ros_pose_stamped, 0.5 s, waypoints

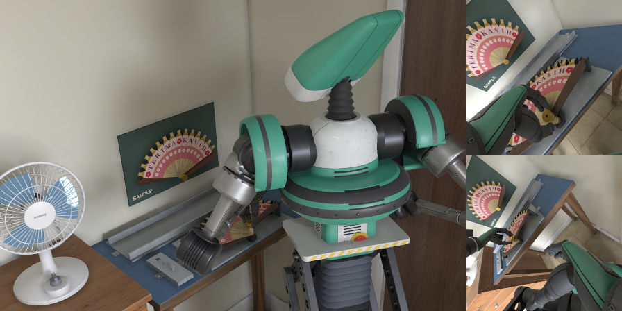R 180 -84 108, -17 96 -23, 85 2 -52, 96, tips 15 -12 123, 21 106 124, 4 106 125, -13 107 122, -28 104 102. L 343 177 77, 0 -1 -100, -96 -27 0, 31, tips 15 -24 124, 23 -70 125, 6 -70 126, -10 -40 66, -21 -40 59. Base. Camera -1118 473 1015, 89 -16 -42, -20 -98 -6
right_pose: {position: {x: 0.1802, y: -0.0844, z: 0.1078}, orientation: {x: -0.654, y: -0.435, z: -0.249, w: 0.567}}
right_gripper: {position: 0.0960}
right_thumb: {thumb_x: 0.0149, thumb_y: -0.0121, thumb_z: 0.1231}
right_index: {index_x: 0.0211, index_y: 0.1057, index_z: 0.1242}
right_middle: {middle_x: 0.0039, middle_y: 0.1064, middle_z: 0.1253}
right_ring: {ring_x: -0.0125, ring_y: 0.1067, ring_z: 0.1216}
right_little: {little_x: -0.0282, little_y: 0.1044, little_z: 0.1022}
left_pose: {position: {x: 0.3432, y: 0.1769, z: 0.0769}, orientation: {x: 0.795, y: -0.606, z: 0.004, w: 0.006}}
left_gripper: {position: 0.0307}
left_thumb: {thumb_x: 0.0154, thumb_y: -0.0242, thumb_z: 0.1242}
left_index: {index_x: 0.0231, index_y: -0.0697, index_z: 0.1250}
left_middle: {middle_x: 0.0065, middle_y: -0.0701, middle_z: 0.1256}
left_ring: {ring_x: -0.0098, ring_y: -0.0399, ring_z: 0.0659}
left_little: {little_x: -0.0212, little_y: -0.0396, little_z: 0.0592}
base: {forward: 0.0000, left: 0.0000, turn_left: 0.000}

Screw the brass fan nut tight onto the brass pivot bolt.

right_pose: {position: {x: 0.1806, y: -0.0845, z: 0.1078}, orientation: {x: -0.654, y: -0.435, z: -0.249, w: 0.567}}
right_index: {index_x: 0.0211, index_y: 0.1056, index_z: 0.1242}
right_ring: {ring_x: -0.0126, ring_y: 0.1067, ring_z: 0.1216}
left_pose: {position: {x: 0.3414, y: 0.1759, z: 0.0771}, orientation: {x: 0.965, y: -0.262, z: -0.001, w: 0.001}}
left_gripper: {position: 0.0223}
left_thumb: {thumb_x: 0.0153, thumb_y: -0.0282, thumb_z: 0.1242}
left_index: {index_x: 0.0241, index_y: -0.0657, index_z: 0.1250}
left_middle: {middle_x: 0.0065, middle_y: -0.0644, middle_z: 0.1250}
left_ring: {ring_x: -0.0099, ring_y: -0.0398, ring_z: 0.0658}
left_little: {little_x: -0.0217, little_y: -0.0397, little_z: 0.0586}
base: {forward: -0.0001, left: 0.0000, turn_left: 0.000}
